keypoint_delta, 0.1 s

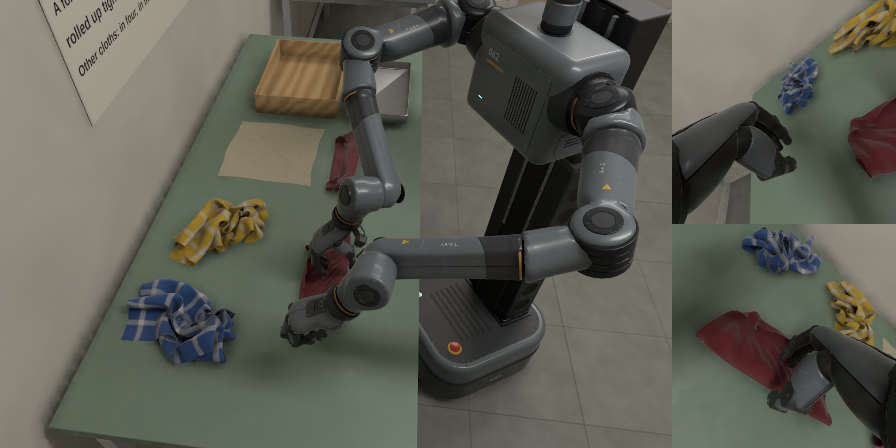R 10 910 712, 31 95 -3, -95 31 8, 50, tips 17 14 123, 27 80 125, 6 80 125, -16 80 121. L -44 845 496, -1 100 0, 100 1 0, 19, tips 16 -29 124, 25 -65 124, 6 -64 124, -13 -40 66. Base. Camera 963, 1 73 68, 100 -1 0

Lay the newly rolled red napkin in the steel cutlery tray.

R499505500t500499500i500500500m500500500r500500500 L500500500496500500505500500t500500500i500500500m500500500r500500500 B500500500
